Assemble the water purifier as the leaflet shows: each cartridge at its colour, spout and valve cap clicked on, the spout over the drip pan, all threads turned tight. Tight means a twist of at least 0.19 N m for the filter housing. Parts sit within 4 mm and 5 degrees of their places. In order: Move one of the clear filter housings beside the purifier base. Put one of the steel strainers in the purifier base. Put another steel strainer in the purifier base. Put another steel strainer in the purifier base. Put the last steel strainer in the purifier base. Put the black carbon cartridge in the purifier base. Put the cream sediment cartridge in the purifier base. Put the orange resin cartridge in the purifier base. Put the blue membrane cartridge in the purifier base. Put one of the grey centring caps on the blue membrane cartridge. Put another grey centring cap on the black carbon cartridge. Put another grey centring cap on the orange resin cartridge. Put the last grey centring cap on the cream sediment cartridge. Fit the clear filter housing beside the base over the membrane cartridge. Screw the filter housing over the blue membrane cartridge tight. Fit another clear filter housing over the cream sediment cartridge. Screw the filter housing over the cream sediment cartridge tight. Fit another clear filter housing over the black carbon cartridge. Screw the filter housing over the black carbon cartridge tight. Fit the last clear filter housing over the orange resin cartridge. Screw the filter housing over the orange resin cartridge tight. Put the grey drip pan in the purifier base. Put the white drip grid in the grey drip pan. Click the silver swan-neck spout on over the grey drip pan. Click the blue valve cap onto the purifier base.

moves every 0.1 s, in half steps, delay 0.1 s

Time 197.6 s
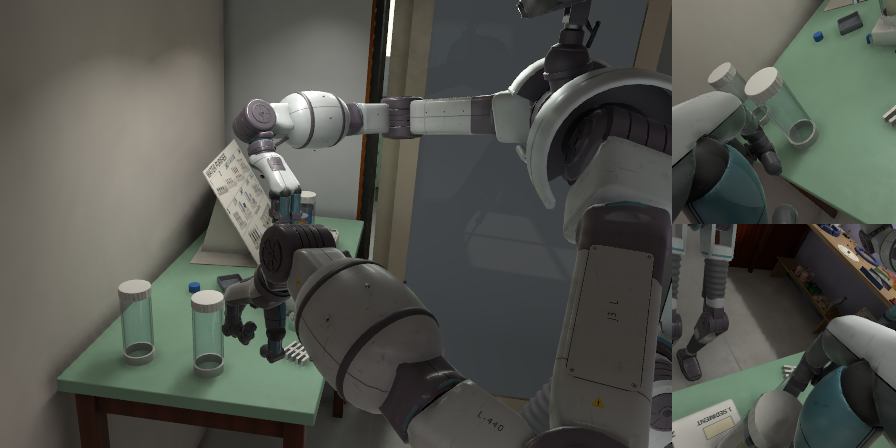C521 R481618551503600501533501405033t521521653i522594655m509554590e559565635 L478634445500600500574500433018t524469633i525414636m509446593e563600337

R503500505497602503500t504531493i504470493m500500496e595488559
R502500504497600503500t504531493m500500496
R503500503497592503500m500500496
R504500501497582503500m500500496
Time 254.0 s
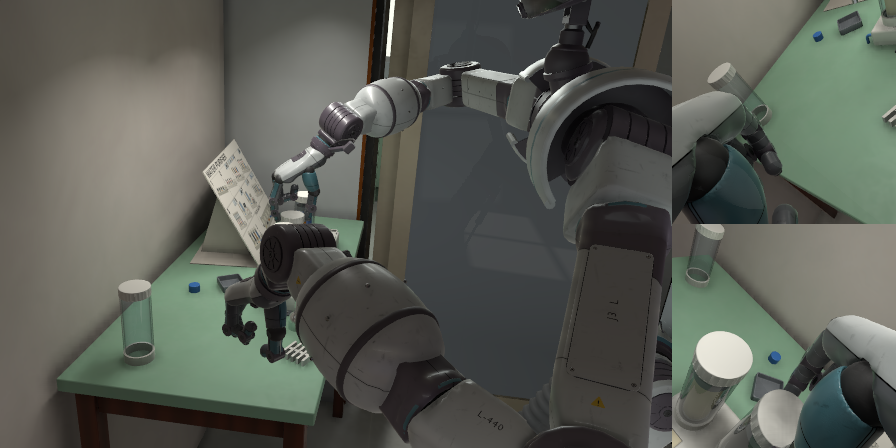C521 R485619573501600498400501491031t518522653i522594655m509554580e595543653 L478635445500600500574500433018t524469633i525414636m509446593e563601337

R500498500502572501500t507529494m500502498
R502496501502556501500
R500500500500500500500t512529494
Rt517530494
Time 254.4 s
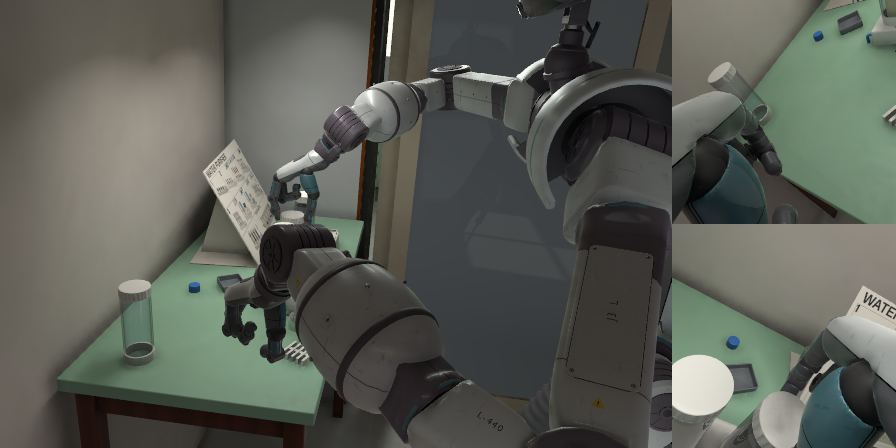C521 R485619573499600498402500521032t512522652i523593655m509556578e591546652 L477635445500600500574500433018t524469633i525414636m509446593e563601337

hold
hold
hold
Rt514529494i503473494
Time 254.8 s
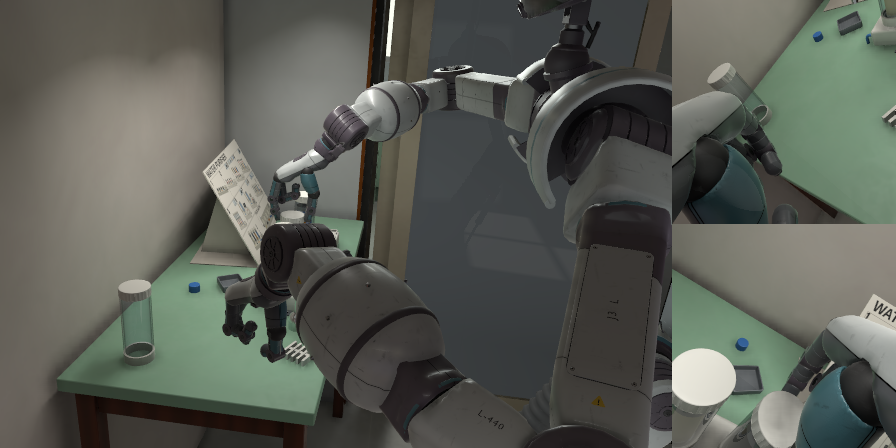C521 R485619573500600498401500515033t516522653i523593655m509556578e592545652 L478635446500600500574500433018t524469633i525414636m509446593e563601337

R503498500t507514498i500487498
Rt500499500i499500500
Ri499500500
Rt500499500i499500500
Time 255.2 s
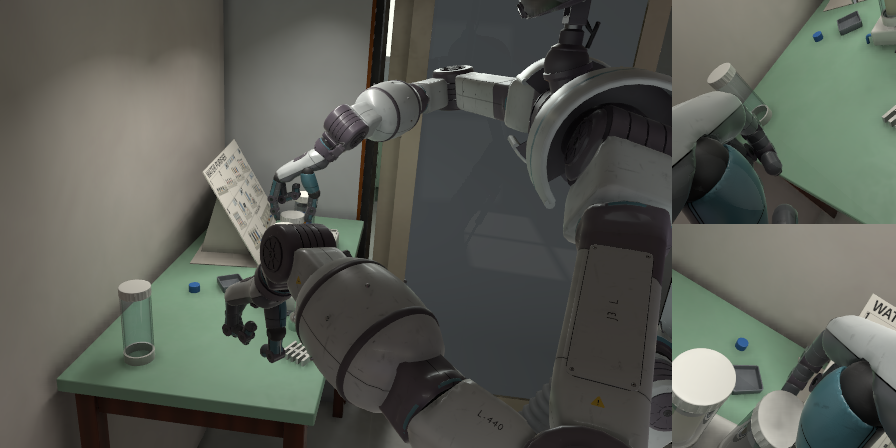C521 R485619573500600498401500516035t515520653i523596655m509556578e592545652 L478635446500600500574500433018t524469633i525414636m509446593e563601337

Rt500499500
Rt500498500i500500499
Rt501494500i500504500m500500502
R500496500t503492500i499508499m500499507
R500484500t504491500i499512500m500498509
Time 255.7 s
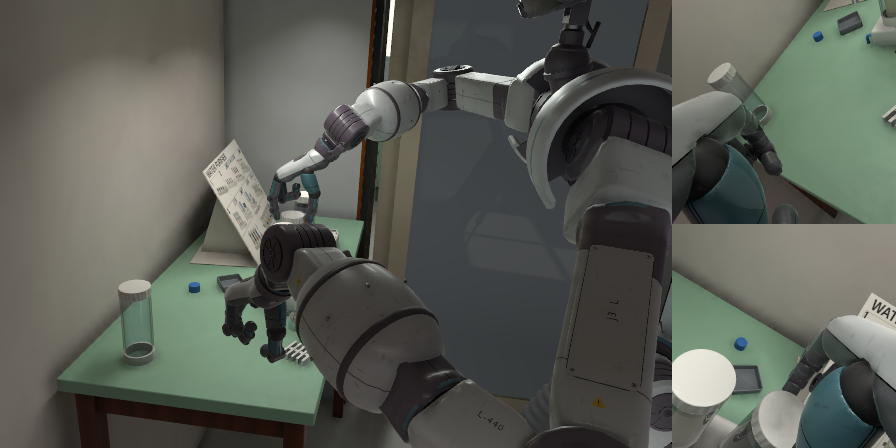C521 R485619573500600498401500517040t516517653i523599655m509556579e592545652 L478635446500600500574500433018t524469633i525414636m509446593e563601337

R498470499t504493500i499508500m500498509
R491462489t503496500i499503500m500500507e487482497
R478462473500498500500m500500505e467482489
R457470446500496500500e430484476
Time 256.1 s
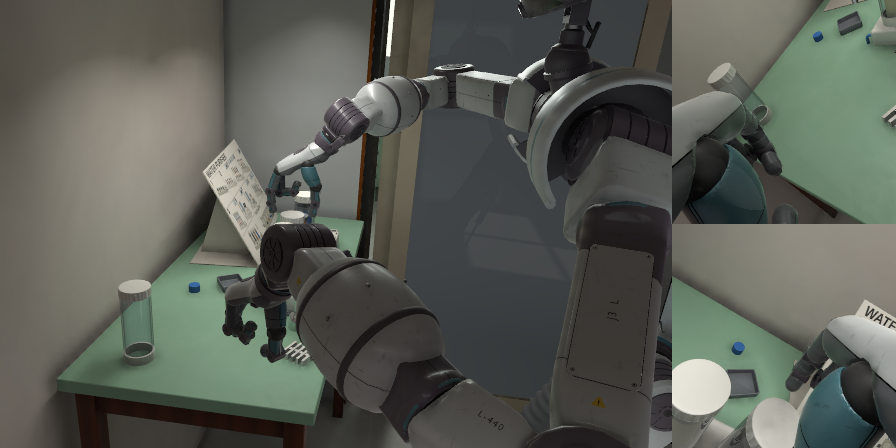C521 R484613572499600498401500517052t520509653i521608655m509554590e589543652 L478634446500600500574500433018t524469633i525414636m509446593e563600337

R437482423501494498500m500500502e400488465
R426494411501492498500e385494452
R425496407502492501500e389496448
R426496408502494501500e393496440
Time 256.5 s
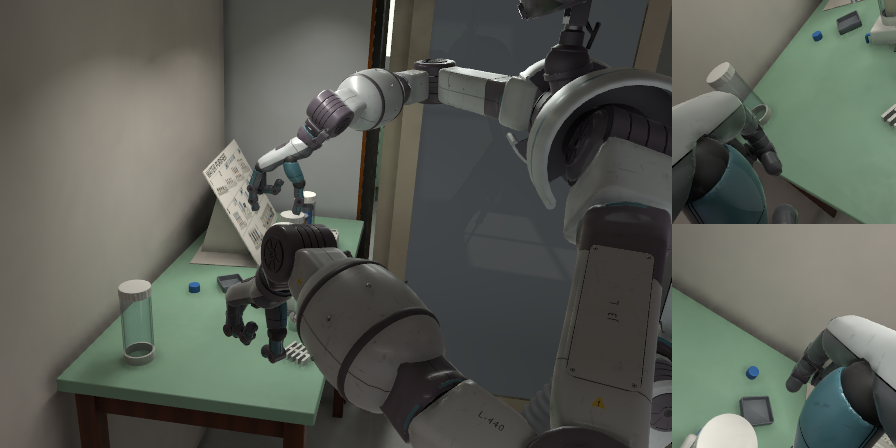C521 R471609556500600498401501512052t521509653i521607654m509554593e567541643 L478635446500600499574500433018t524469633i525414636m509446593e563600337

R429504408500494500500e395502434
R426502408502492501500e402502433
R426506408500492503500e409504431
R426506408500494503500e415506428
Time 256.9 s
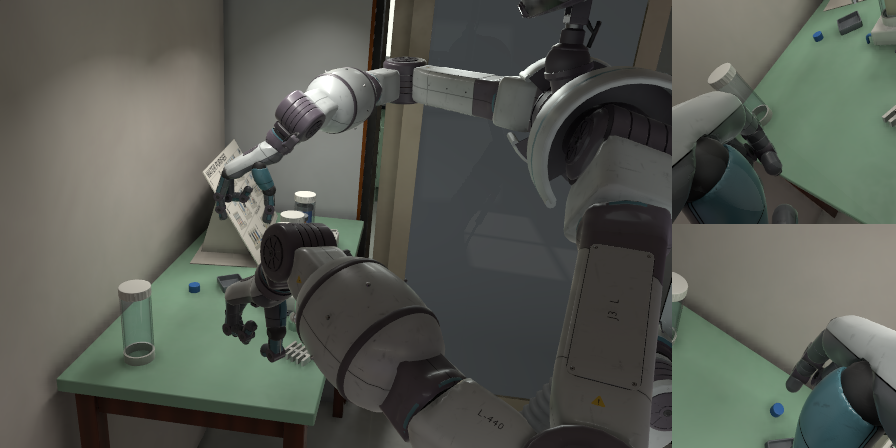C521 R456610537501600499400501507052t521509653i521607654m509554593e547541628 L478635446500600499574500433018t524469633i525414636m509446593e563601337

R428504410500494503500e419504423
R428506410502492501500e422506419
R428510410500492500500e426508414
R428508410500494503500e432508414
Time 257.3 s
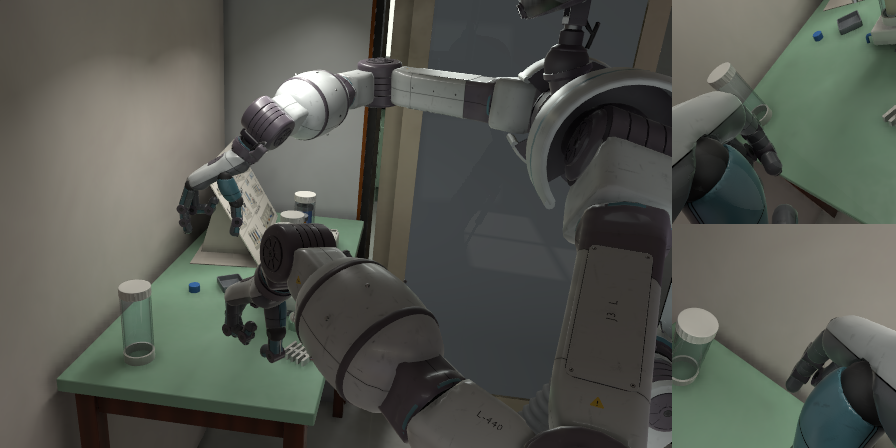C521 R441611518501600500400501502052t521509653i521607654m509554593e530542611 L478635446500600499574500433018t524469633i525414636m509446593e563600337

R428514410500494503500e438512413
R428516410500492503500e442514409
R428516413500492503500e447514406
R432524419500494503500e454520409
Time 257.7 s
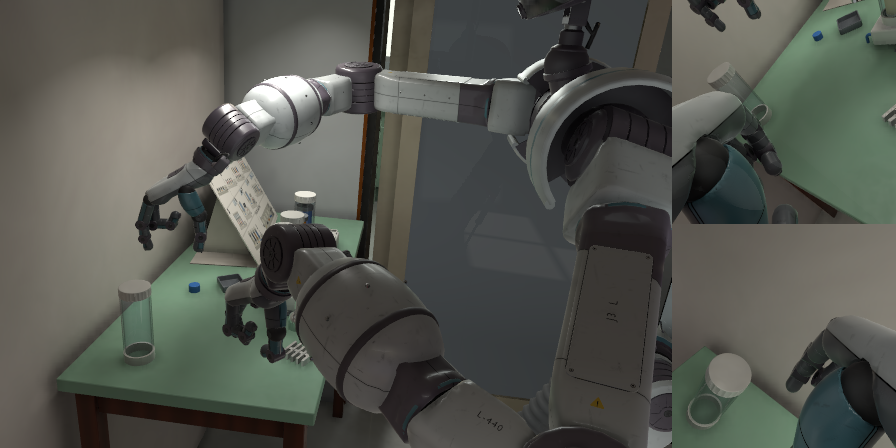C521 R426614499501600500400501497052t521509653i521607654m509554593e517544592 L478634446500600499574500433018t524469633i525414636m509446593e563600337

R442532430500494503500e464524420
R462540456e478526446
R482540481
R496526499
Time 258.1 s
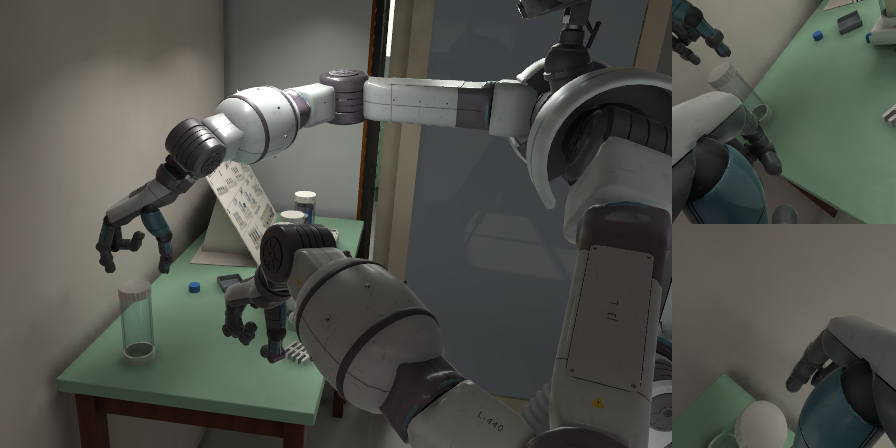C521 R416620486501600501400501494052t521509653i521607654m509554593e512548579 L478635445500600500574500433018t524469633i525414636m509446593e563600337

hold
hold
hold
hold
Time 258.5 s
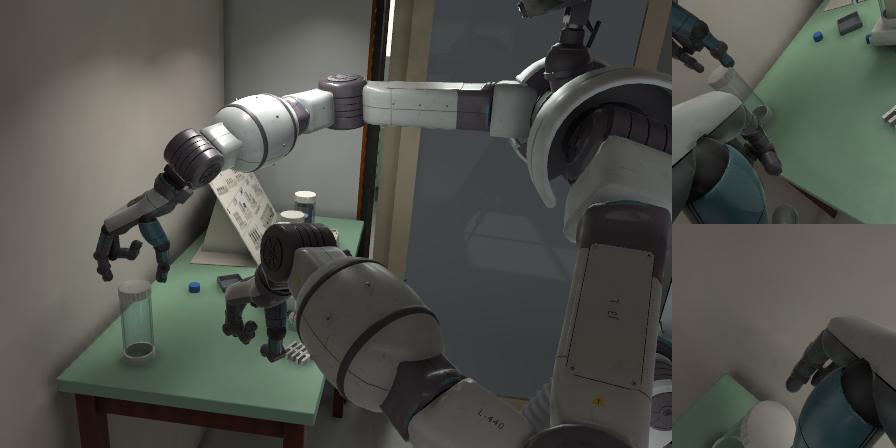C521 R416622487500600500400500494052t521509653i521607654m509554593e512549579 L478634446500600500574500433018t524469633i525414636m509446593e563600337

hold
R499516502500498500500t500505500i500496500
R496530502t500508500i500492500
R497534500498498499500t500511500i500490500
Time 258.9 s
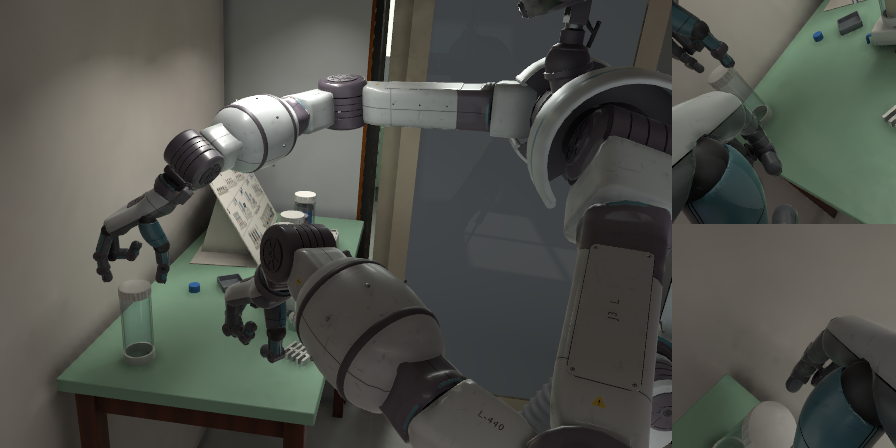C521 R416624487500600500400500493049t521511653i521605654m509554593e512551579 L478634445500600500574500433018t524469633i525414636m509446593e563600337

R497524500t500512500i500489500
R500514500t501503500i501497500
R502508501t501511499i502489499m500500497
Rt502521497i503479497m500499496
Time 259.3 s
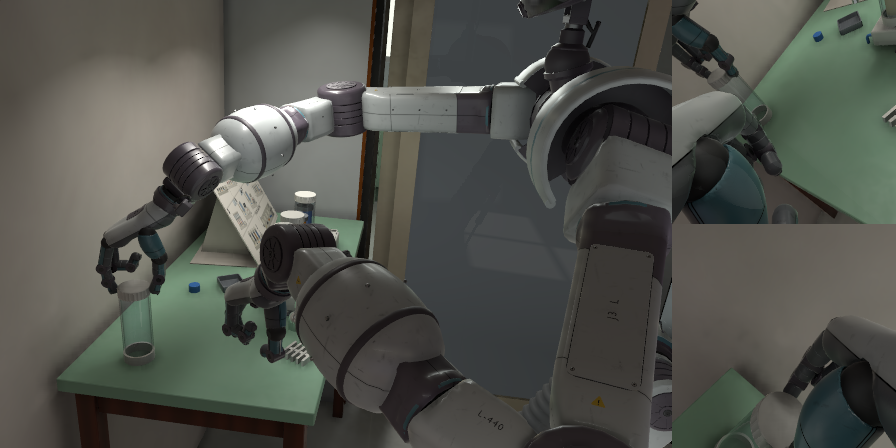C521 R416629487501600500400501493036t521519653i522596655m509554593e512554579 L478635446500600500574500433018t524469633i525414636m509446593e563600337

R500504500t502528494i504472494
Rm500500496
Rt502530494i504471494m500500496
Rt502529494i503472494m500500496
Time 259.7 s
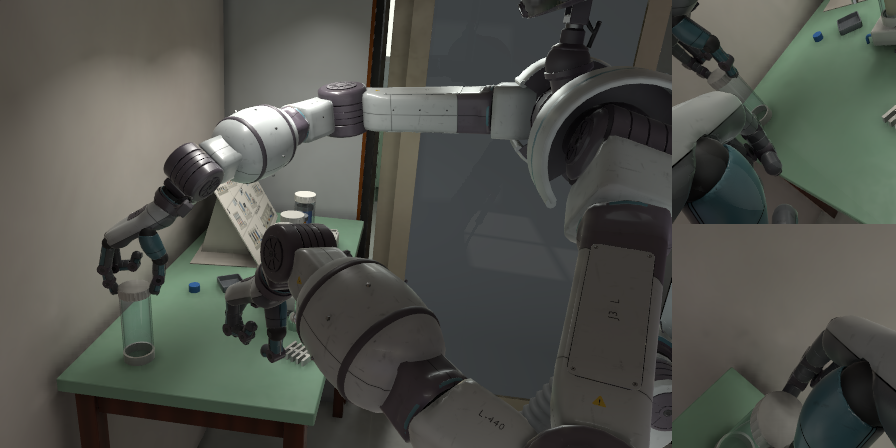C521 R416629487500600500400500493032t521522653i522594654m509554588e512554579 L478635446500600500574500433018t524469633i525414636m509446593e563600337

Rt502527494i503473494m500500496
Rt503525495i503475495m500500496
R500498500t503523496i503478496m500500496
R502480501t503522496i503479496m500500497e499482504
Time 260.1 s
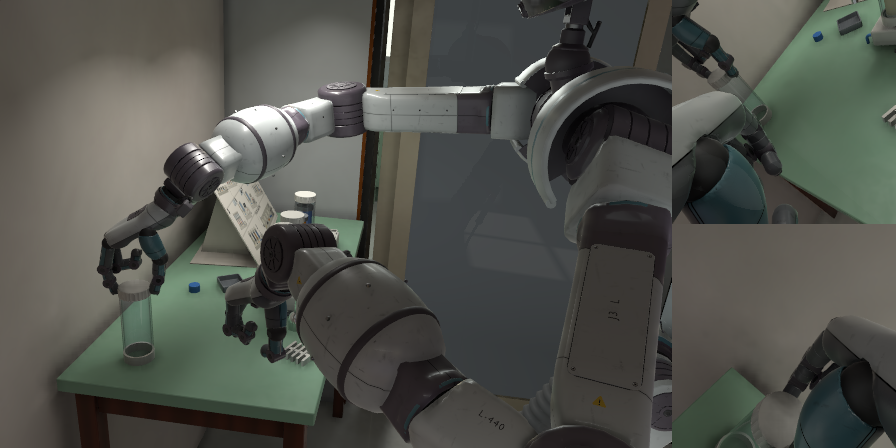C521 R416629487500600500400500493032t521521653i521594654m509554582e512554579 L478635446500600500574500433018t524469633i525414636m509446593e563600337

R505456507500498500500t502520497i502480497m500501497e502470515
R516430524500488500500i503481497e514458542
R531416546500478500500t502519497m500502499e528454568
R541418565500472500500m500501499e541456587
